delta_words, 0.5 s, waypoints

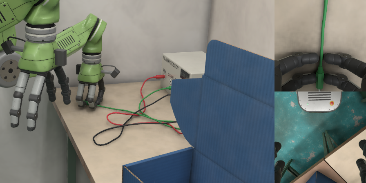R -178 384 879, 0 100 0, 33 0 94, 126, tips 18 -74 147, 18 74 147, -18 74 147, -18 -74 147. L -119 573 1353, 0 100 0, -27 0 -96, 7, tips 18 13 131, 18 -10 131, -18 -13 131, -18 13 131. Base. Camera 571, 2 36 93, 100 -5 0

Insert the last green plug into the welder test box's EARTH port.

R right 0 L down 1 tipaway 0 close 7t500492500i500508500m500499499r500501500 B500500500
